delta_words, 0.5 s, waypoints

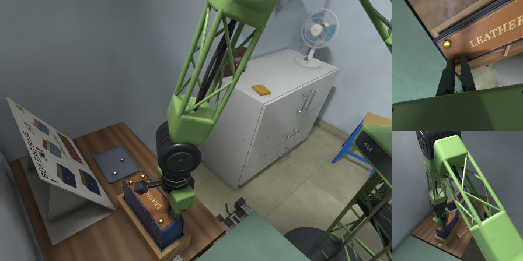R -6 582 371, 0 100 0, -48 0 88, 13. Base. Camera 730, 6 62 78, 100 -9 0

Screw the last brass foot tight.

R right 0 ccw 3 open 15 B500500500
